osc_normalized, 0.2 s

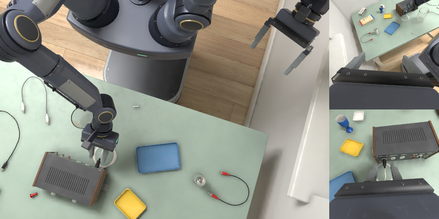R 565 8 84, 67 -4 -74, -6 -100 0, 36. L 160 449 315, 69 -26 -68, -51 -84 -20, 110. Base. Camera 494 221 1082, -14 -3 -99, -25 97 1

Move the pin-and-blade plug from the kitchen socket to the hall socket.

[0.043, -0.007, -0.059, 0.016, 0.146, -0.001, 0.39, 0.000, 0.000, 0.000, 0.000, 0.000, 0.000, -1.00, 0.000, 0.000, 0.000]
